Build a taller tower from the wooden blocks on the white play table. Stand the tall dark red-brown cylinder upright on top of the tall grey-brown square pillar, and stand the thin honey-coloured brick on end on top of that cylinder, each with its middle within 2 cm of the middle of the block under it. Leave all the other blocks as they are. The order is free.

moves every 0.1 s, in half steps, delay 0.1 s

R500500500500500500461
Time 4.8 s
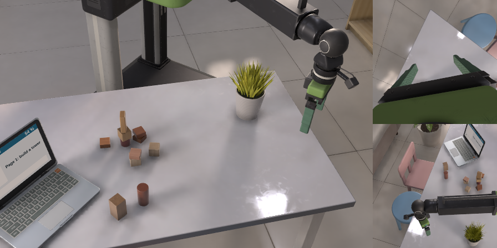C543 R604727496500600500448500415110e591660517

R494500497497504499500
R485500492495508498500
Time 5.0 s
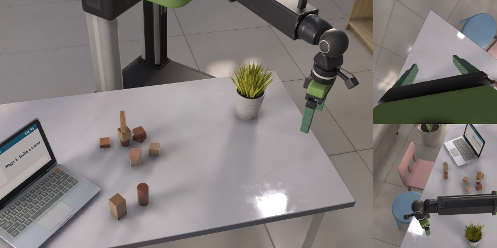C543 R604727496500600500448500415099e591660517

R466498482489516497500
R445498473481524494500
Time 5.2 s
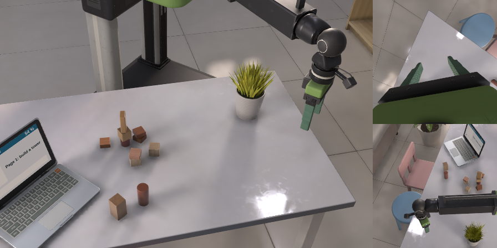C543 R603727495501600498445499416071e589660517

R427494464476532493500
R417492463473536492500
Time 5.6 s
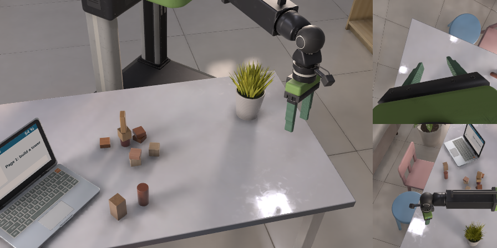C543 R590726489503599484430491429071e577660521

R402484461473538492500
R400480460473538492500
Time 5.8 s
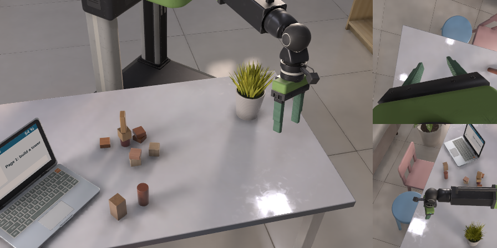C543 R582725485504597475422487438071e570660523

R394478463471538493500
R393476464471536493500
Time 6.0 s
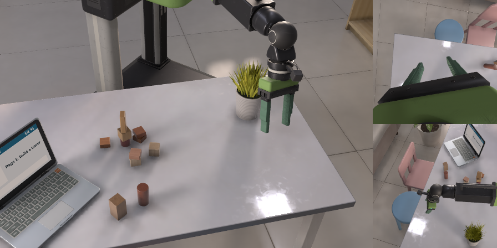C543 R573723482503594467415485449071e562660526

R387474467474536493500
R384472469474538493500
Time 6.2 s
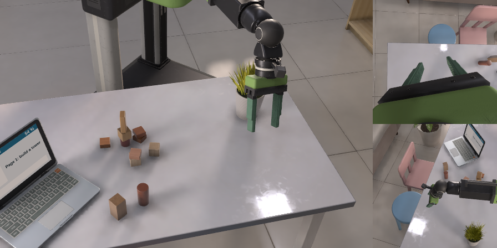C543 R563721479501591459410483460071e555660529

R381470472473538492500
R378466474471538493500
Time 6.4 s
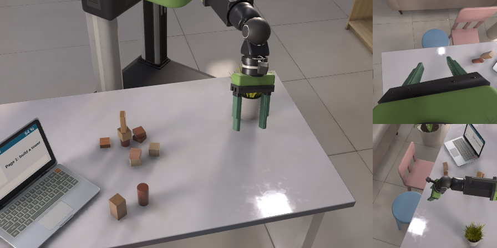C543 R553719476498588452405483472071e547660531

R374464476471538493500
R373464479472536494500
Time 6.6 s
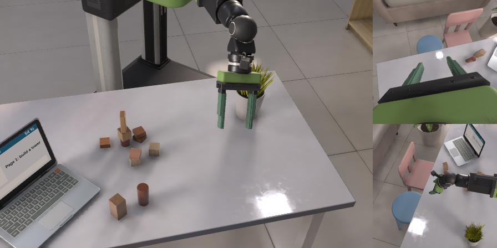C543 R542716474495584445403484484071e540660534

R369462483474536493500
R366462487473538492500
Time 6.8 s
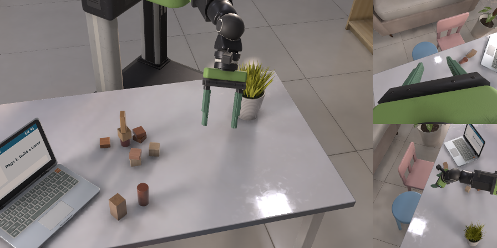C543 R531713472491579439401486497071e533660536

R365460493471538493500
R364460495472538494500
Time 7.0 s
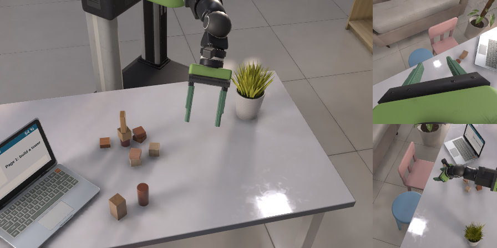C543 R519710471486574435401489509071e525660538

R367462501472536494500
R368462502474534493500
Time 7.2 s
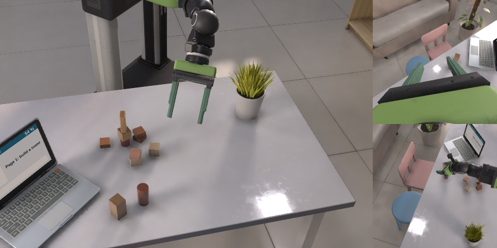C543 R507706470480569431403492521071e518660541

R387466505479530495500
R412472506483524498500
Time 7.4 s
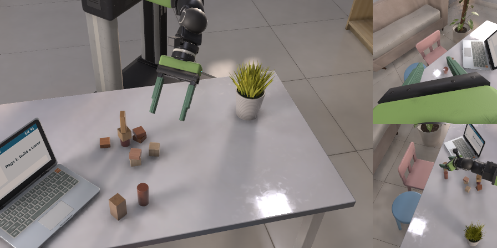C543 R495703470474564428405497531071e512660543

R447482503490514498500
hold
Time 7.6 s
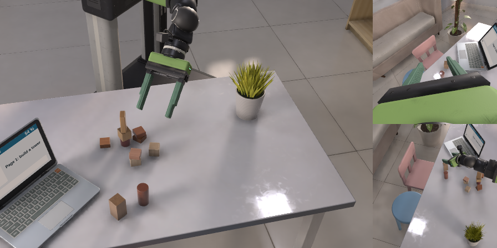C543 R488701471470561427407499538071e507660545

R491496500
R498498501500502500500
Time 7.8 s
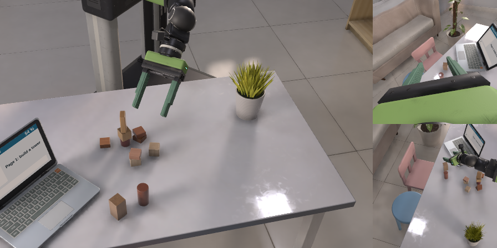C543 R486701471469560426408500539071e506660545

hold
hold
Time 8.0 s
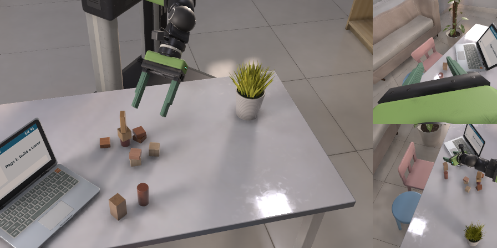C543 R486700471469560426408500539071e506660545

hold
R500502500
R500508500e500508500
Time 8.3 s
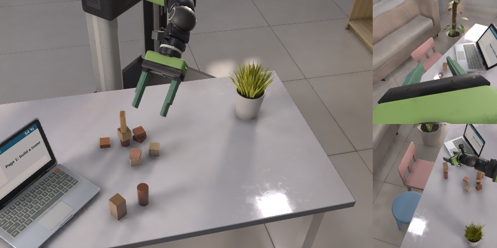C543 R486700471469560427408500540071e506660545

R500518500e500518500
R500530500e500530500
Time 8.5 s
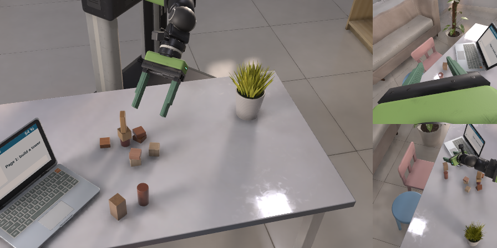C543 R486701471469560427408500539071e506660545

R500540500e500542500
R500550500e499548498
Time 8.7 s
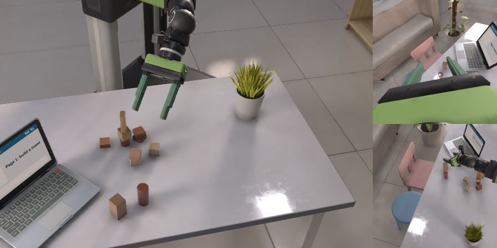C543 R486704471469560427408500539071e506663545

R500558500e500552496
R500568500e499554494
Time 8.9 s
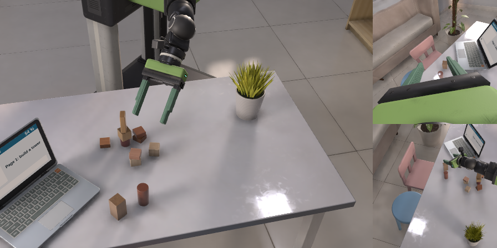C543 R486708471469560427408500539071e506667545

R502566499e499554494
R502564499e500554496
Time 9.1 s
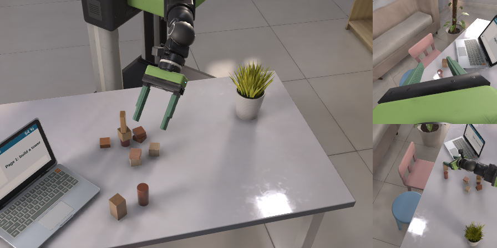C543 R486714471469561427408500540071e506672545

R500560500e499554498
R500562500e499554498
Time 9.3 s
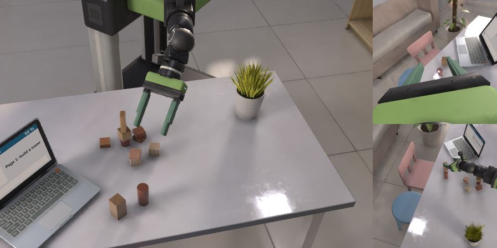C543 R486719471469562428408500539071e506677544

R500560500e499554498
R500560500e499554498
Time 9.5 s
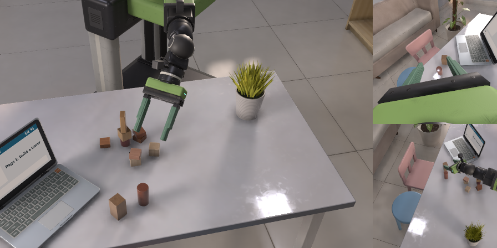C543 R486724471469562428408500539071e505682544

R500560500e499554498
R500560500e499554498
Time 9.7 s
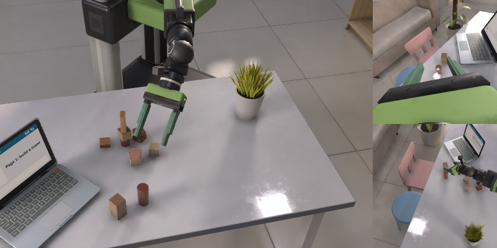C543 R486729471469562428408500539071e505687544

R500560500e501554497
R500560500e501554497
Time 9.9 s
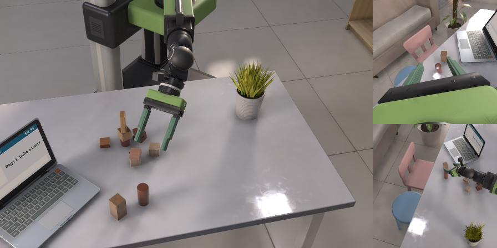C543 R486734471469562428408500539071e505692544

R500560500e501554497
R500560500e501554497
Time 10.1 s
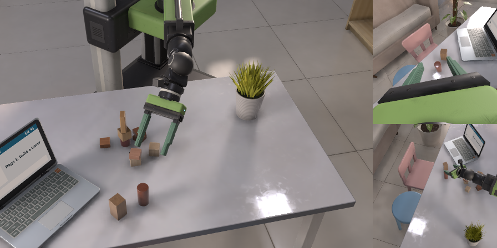C543 R486739471469562428408500540071e505697545

R500562500e501554497
R500560500e501554497
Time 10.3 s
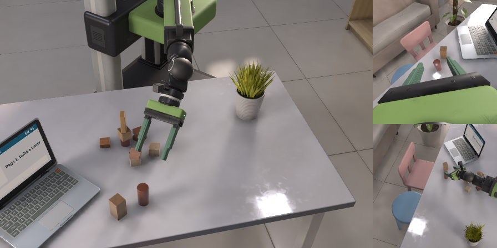C543 R486744471469562428408500540071e505702545

R500560500e501554497
R502558499e500554500
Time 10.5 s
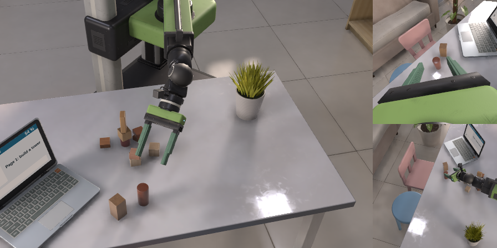C543 R486749471469562428408500540071e505707544

R502560499e501554497
R500560500e501554497
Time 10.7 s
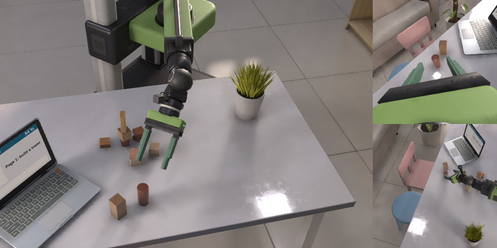C543 R486754471469562428408500539071e505712545

R500560500e499554498
R500556500e500554500
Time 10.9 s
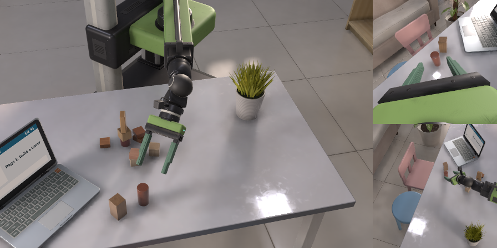C543 R486759471469562428408500539071e506717544

R500552500e501554502
R500542500e502548504
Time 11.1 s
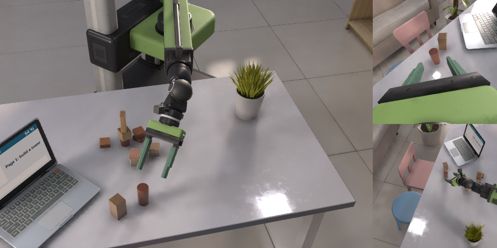C543 R486764471469561427408500539071e506722545

R500530500e501536502
R500518500e501520502
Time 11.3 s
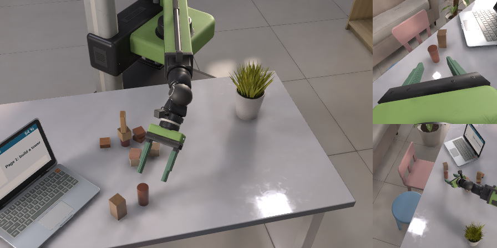C543 R486768471469560427408500539071e506726545

hold
R500502500
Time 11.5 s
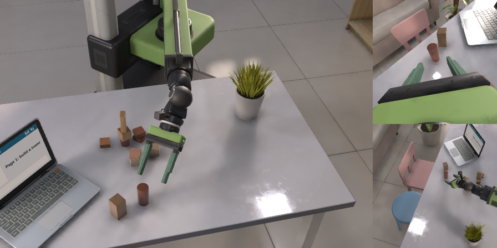C543 R486769471469560427408500539071e506729545

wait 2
R494502489
R489506479504500498500
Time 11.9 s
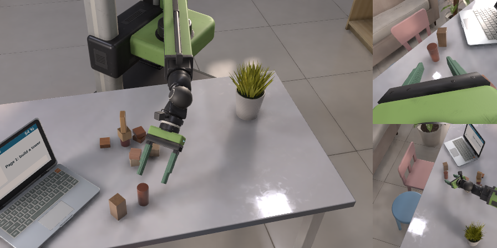C543 R486769471469560427408500539071e506729545

R481510460506500499500
R477514449508500498500
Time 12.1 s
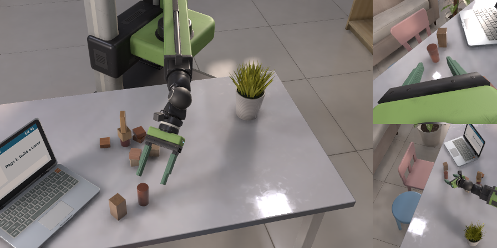C543 R485770469469561427408500539071e505729543

R476512447
R478512450505500497500
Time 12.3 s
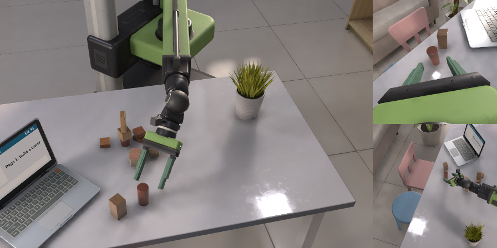C543 R483771465469563428408500539071e503729538

R481508460504500498500
R487508466504500498500
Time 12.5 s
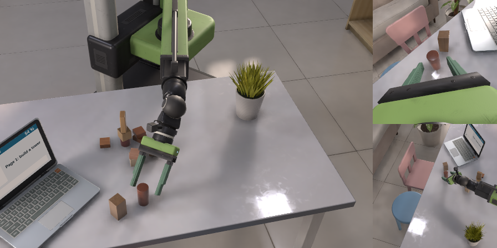C543 R481772461469564430408500540071e501729533

R491504478
R494504485502500499500
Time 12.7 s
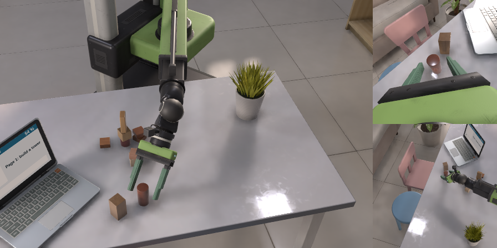C543 R480773457470565430408500540071e500729529

hold
hold
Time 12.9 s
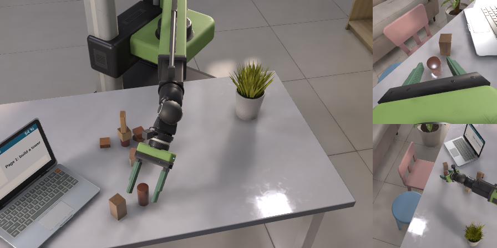C543 R479773456470566431408500540071e499729527

hold
R500500500500500500460
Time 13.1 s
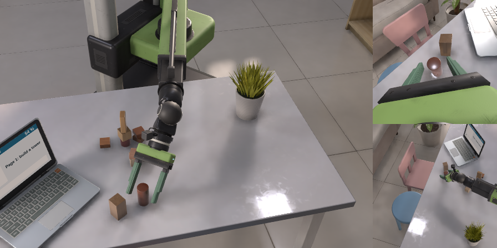C543 R479773456470566431408500540071e499729527

R500500500500500500460
R500500500500500500460
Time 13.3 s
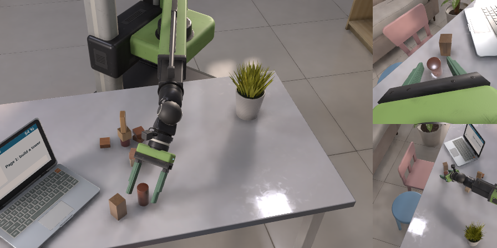C543 R479773456470566431408500540064e499729527

R500500500500500500460
R500500500500500500464
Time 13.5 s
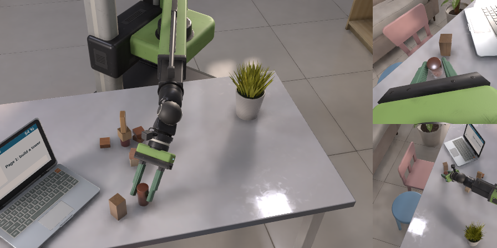C543 R479773456470566431408500540036e499729527

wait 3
R500494500
R500482500e500482500
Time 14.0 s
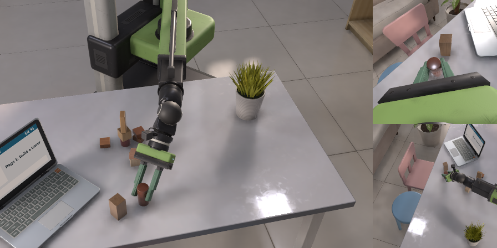C543 R479773456470566431408500540034e499729527

R500464500e500466500
R500446500e501454502
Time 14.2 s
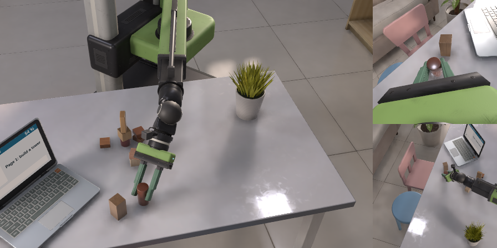C543 R479772456470566431408500540034e499728527

R500434500e501446506
R500432500e501444506
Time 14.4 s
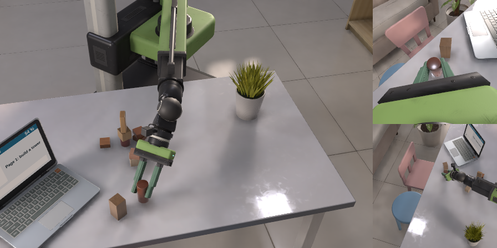C543 R479768456470566431408500540034e499724527

R500436500e502446504
R500448500e498446496
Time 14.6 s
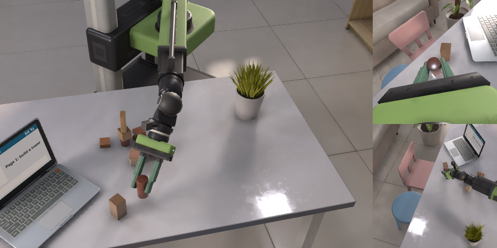C543 R479762456470565430408500539034e499719527

R500466500e497460495
hold
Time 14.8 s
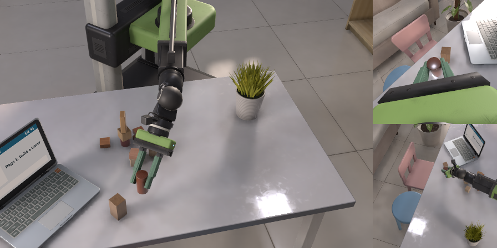C543 R479757456470565430408500540034e499714527

hold
hold
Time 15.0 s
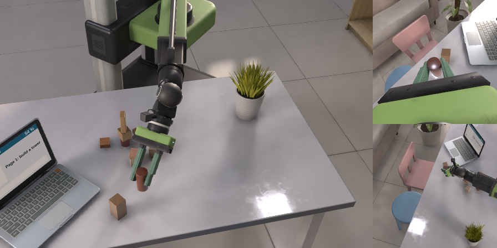C543 R479755456470566431408500540034e499711527

R492494493496500502500
R481486485493500504500
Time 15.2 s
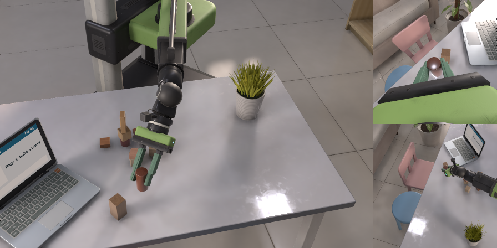C543 R479756456470566431408500540034e499711527

R464478474488500504500
R450472465485500506500
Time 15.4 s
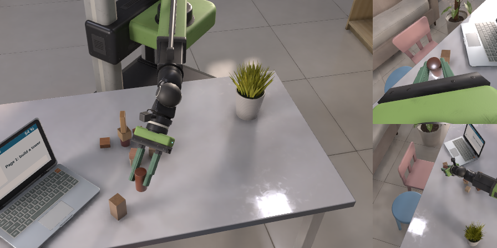C543 R478755455470565430408500540034e498711526

R443476460
R441484461493502504500
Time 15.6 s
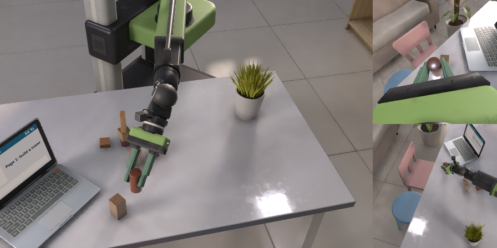C543 R474753452469562428408500539034e495711525

R447496465
R455504470502500499500
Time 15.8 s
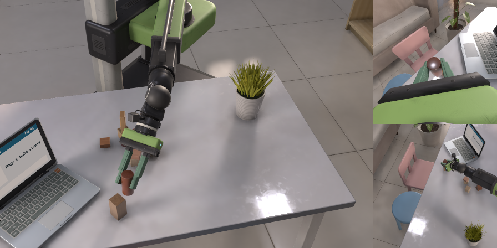C543 R468751448468559426408500540034e491711523

R468514478505500497500
R482520487509500495500
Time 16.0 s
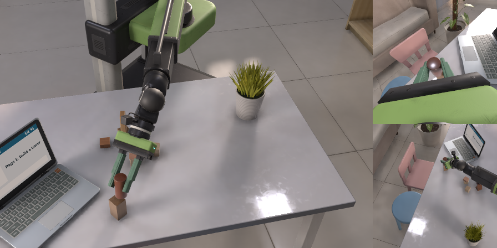C543 R464751445468559426408500540034e488711519

R492520498510500497500
R496516500510500497500
